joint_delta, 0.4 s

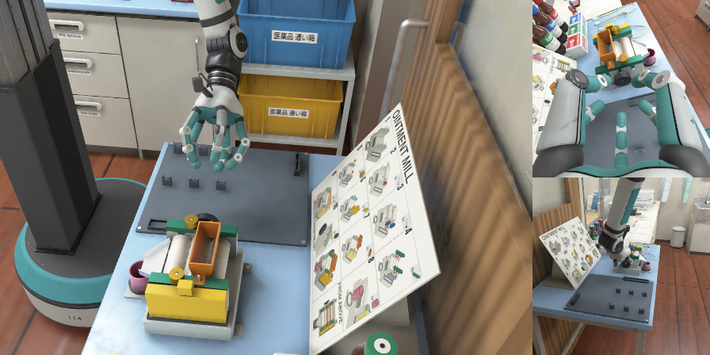R joints 28 68 89 81 -48 132, 531 -457 162, -2 -82 -57, -33 55 -77, 58, tips 0 -37 146, 35 -11 146, 22 30 146, -22 30 146, -35 -11 146. Torso joints 929. Base. Camera 679 -1193 776, -4 75 -66, 100 8 4

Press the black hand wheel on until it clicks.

done
